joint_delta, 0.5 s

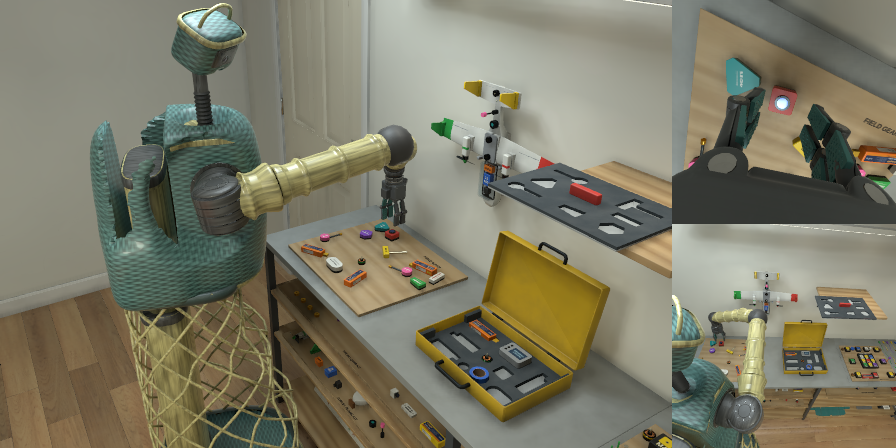R joints 99 -13 58 73 -69 -62 53, 695 336 105, 1 0 -100, 41 -91 1, 58. Torso joints 792. Base. Camera 80 -1703 1188, 17 87 -46, 98 -20 -2

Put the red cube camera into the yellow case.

R496495497496499505501500 B500500500
